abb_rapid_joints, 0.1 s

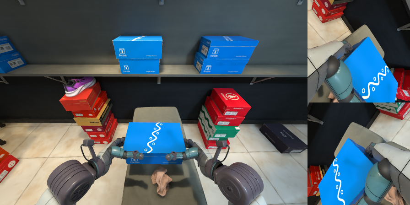R joints 29 13 -3 144 30 -76 97, 583 -86 630, 34 89 -29, 68 -45 -58, 119, tips 21 -44 130, 30 159 131, 6 161 131. L joints 31 27 -10 144 28 -69 110, 587 81 633, 35 -89 -30, -69 -46 56, 119, tips 21 44 130, 30 -159 131, 6 -161 131. Torso joints 161. Base. Head 0 38. Camera 306 0 1106, 79 0 -62, 0 -100 0
T_ROB_R: MoveAbsJ [29.1,13.3,-2.5,143.8,30.2,-75.8,96.7], vmax, fine, tool0;
T_ROB_R: g_MoveTo 119.0;
T_ROB_R: Set_thumb [21.2,-44.4,130.0];
T_ROB_R: Set_index [30.1,159.3,130.6];
T_ROB_R: Set_middle [5.8,160.5,131.2];
T_ROB_L: MoveAbsJ [31.5,26.9,-10.3,143.8,27.7,-68.7,110.4], vmax, fine, tool0;
T_ROB_L: g_MoveTo 119.0;
T_ROB_L: Set_thumb [21.4,43.8,130.4];
T_ROB_L: Set_index [30.2,-159.4,130.6];
T_ROB_L: Set_middle [6.1,-160.7,130.9];
Set_torso [160.9];
Set_base [0.0,0.0,0.0];
Set_head [0.1,38.0];

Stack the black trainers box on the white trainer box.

T_ROB_R: MoveAbsJ [29.5,14.1,-2.7,141.5,38.1,-72.9,94.0], vmax, fine, tool0;
T_ROB_R: Set_index [31.1,146.0,138.7];
T_ROB_R: Set_middle [7.7,131.6,142.9];
T_ROB_L: MoveAbsJ [32.1,28.0,-11.1,141.7,35.3,-64.0,107.5], vmax, fine, tool0;
T_ROB_L: Set_thumb [20.9,44.1,129.9];
T_ROB_L: Set_index [30.2,-145.9,138.6];
T_ROB_L: Set_middle [7.3,-131.1,142.0];
Set_base [1.5,14.6,0.0];
